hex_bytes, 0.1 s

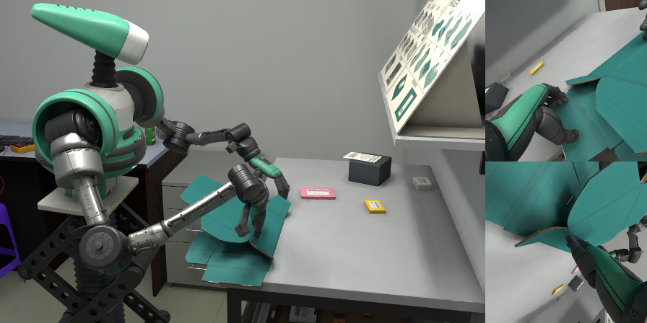R 106 554 1244, 83 45 32, -53 48 70, 30, tips 56 104 74, 18 144 96, 6 153 102, -17 145 97, -39 121 88. L 72 618 1546, -2 99 -12, -93 3 35, 62, tips 15 -9 125, 21 -85 125, 4 -86 125, -12 -86 121, -28 -88 109. Base. Camera 636, 0 30 95, 100 1 0

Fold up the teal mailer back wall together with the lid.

800800800800800800AEA8008008008028177F680080080080080080080080080080080080080080080055580480E7FA800800800800800800800800800800800800800800800
